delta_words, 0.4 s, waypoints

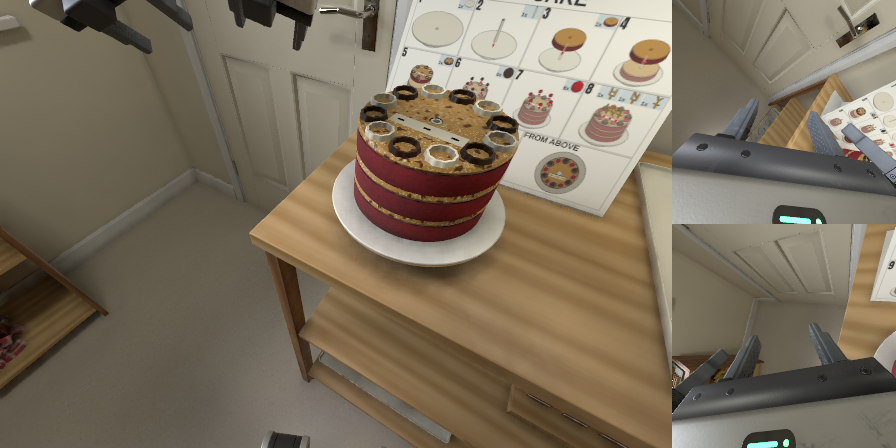R -90 121 469, -20 70 69, 94 34 -7, 68. L -244 128 478, 33 69 65, 92 -39 -6, 68. Base. Camera 355, 0 74 67, 100 0 0

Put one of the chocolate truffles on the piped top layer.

R right 0 tipaway 0 L left 1 up 1 tipaway 0 B500500378
